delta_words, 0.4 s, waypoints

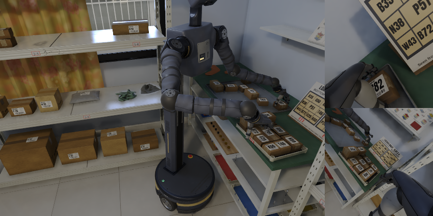R 420 644 815, 11 99 8, 82 -14 55, 96, tips 15 -12 123, 21 106 124, 4 106 125, -13 107 122, -28 104 102. L 909 897 1471, 0 100 0, -98 0 -20, 85, tips 15 3 124, 21 -97 125, 4 -97 125, -12 -97 122, -27 -95 107. Base. Camera 940, -2 52 85, 100 4 0

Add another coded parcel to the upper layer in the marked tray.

R right 0t500500500i500500500r500500500l500500500 L down 2 tipaway 0 close 9t500494500i500506500m500505500r500504500l499505502
